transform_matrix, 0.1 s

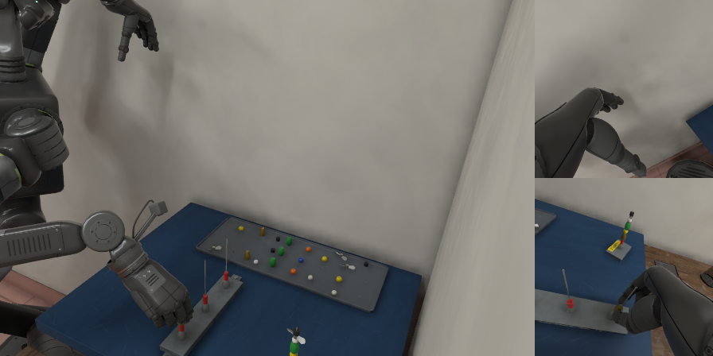R 191 -587 78, 29 10 -95, 32 -95 0, 4, tips 16 33 125, 16 58 125, 6 45 65, -10 42 57, -21 41 52. L 298 -96 469, 1 10 -99, -85 -52 -6, 96, tips 15 12 123, 21 -106 124, 4 -106 125, -13 -107 122, -28 -104 102. Base. Camera -31 -1172 693, 50 74 -45, 84 -54 6
right matrix: 0.901 0.322 0.292 0.191 0.306 -0.947 0.099 -0.587 0.308 0.000 -0.951 0.078; gripper: 0.004; thumb: 0.016 0.033 0.125; index: 0.016 0.058 0.125; middle: 0.006 0.045 0.065; ring: -0.010 0.042 0.057; little: -0.021 0.041 0.052
left matrix: 0.525 -0.851 0.009 0.298 -0.847 -0.522 0.104 -0.096 -0.084 -0.062 -0.995 0.469; gripper: 0.096; thumb: 0.015 0.012 0.123; index: 0.021 -0.106 0.124; middle: 0.004 -0.106 0.125; ring: -0.013 -0.107 0.122; little: -0.028 -0.104 0.102
base: 0.000 0.000 0.000

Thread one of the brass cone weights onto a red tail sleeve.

right matrix: 0.901 0.322 0.291 0.191 0.306 -0.947 0.099 -0.587 0.308 0.000 -0.952 0.094; gripper: 0.008; thumb: 0.017 0.030 0.125; index: 0.016 0.061 0.126
left matrix: 0.525 -0.851 0.007 0.298 -0.847 -0.522 0.103 -0.096 -0.084 -0.060 -0.995 0.469
